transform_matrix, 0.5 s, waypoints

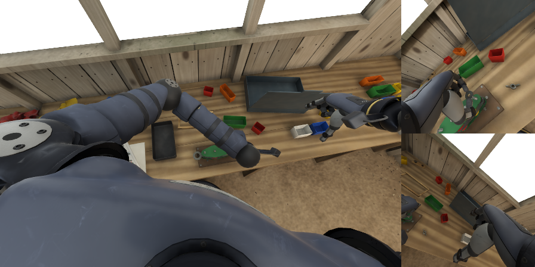R 437 -241 1182, -1 0 -100, 91 42 -1, 71, tips 15 -12 123, 16 104 124, 6 44 75, -10 40 66, -21 39 60. L 376 -54 946, 0 0 -100, -94 -34 0, 9, tips 18 -30 107, 18 -63 108, 6 -45 64, -10 -41 58, -22 -41 52. Base. Head 20 66. Camera 106 20 1588, 38 14 -91, 33 -94 0
right matrix: -0.420 0.907 -0.005 0.437 0.907 0.420 -0.004 -0.241 -0.002 -0.006 -1.000 1.182; gripper: 0.071; thumb: 0.015 -0.012 0.123; index: 0.016 0.104 0.124; middle: 0.006 0.044 0.075; ring: -0.010 0.040 0.066; little: -0.021 0.039 0.060
left matrix: 0.337 -0.941 0.002 0.376 -0.941 -0.337 -0.002 -0.054 0.003 -0.001 -1.000 0.946; gripper: 0.009; thumb: 0.018 -0.030 0.107; index: 0.018 -0.063 0.108; middle: 0.006 -0.045 0.064; ring: -0.010 -0.041 0.058; little: -0.022 -0.041 0.052
base: 0.000 0.000 0.000
head: 0.341 1.150

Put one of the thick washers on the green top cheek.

right matrix: -0.413 0.911 -0.005 0.437 0.911 0.413 -0.005 -0.241 -0.003 -0.007 -1.000 1.182; gripper: 0.069; index: 0.016 0.106 0.124; middle: 0.006 0.044 0.074; ring: -0.010 0.041 0.066; little: -0.021 0.039 0.059
left matrix: 0.349 -0.937 0.000 0.376 -0.937 -0.349 0.006 -0.054 -0.005 -0.002 -1.000 0.930; gripper: 0.000; thumb: 0.017 -0.031 0.105; index: 0.018 -0.058 0.106; little: -0.021 -0.040 0.052
base: 0.000 0.000 -0.001
